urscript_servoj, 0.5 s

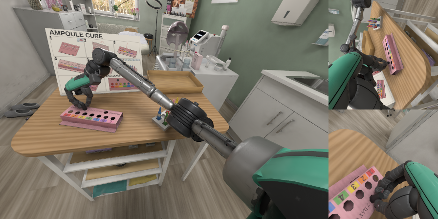R joints 82 9 -46 61 73 -75 -39, 655 35 878, 8 7 -99, 27 96 9, 7, tips 15 33 124, 24 57 125, 6 54 125, -10 43 56, -22 42 51. L joints 123 80 -93 95 136 -73 -108, 539 314 1007, 59 -21 -78, 32 95 -1, 61, tips 15 5 124, 15 -99 126, 6 -44 74, -10 -40 66, -21 -39 60. Torso joints 154. Base. Head -30 28. Camera 187 -45 1201, 63 -44 -64, -48 -87 12
servoj([1.4259, 0.1640, -0.8035, 1.0726, 1.2664, -1.3060, -0.6732]) # right
rq_move(236) # right
set_thumb([0.015, 0.033, 0.124]) # right
set_index([0.024, 0.057, 0.125]) # right
set_middle([0.006, 0.054, 0.125]) # right
set_ring([-0.010, 0.043, 0.056]) # right
set_little([-0.022, 0.042, 0.051]) # right
servoj([2.1394, 1.4026, -1.6294, 1.6598, 2.3761, -1.2715, -1.8816]) # left
rq_move(93) # left
set_thumb([0.015, 0.005, 0.124]) # left
set_index([0.015, -0.099, 0.126]) # left
set_middle([0.006, -0.044, 0.074]) # left
set_ring([-0.010, -0.040, 0.066]) # left
set_little([-0.021, -0.039, 0.060]) # left
set_torso([0.154])
set_base([0.000, 0.000, 0.0000])
set_head([-0.5197, 0.4900])

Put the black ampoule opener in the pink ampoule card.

servoj([1.4154, 0.1646, -0.8054, 1.0755, 1.2628, -1.2983, -0.6757]) # right
rq_move(255) # right
set_thumb([0.017, 0.041, 0.122]) # right
set_index([0.022, 0.051, 0.123]) # right
set_middle([0.006, 0.052, 0.124]) # right
set_little([-0.021, 0.041, 0.052]) # right
rq_move(92) # left
set_thumb([0.015, 0.006, 0.124]) # left
set_index([0.015, -0.099, 0.125]) # left
set_base([0.000, 0.000, 0.0001])
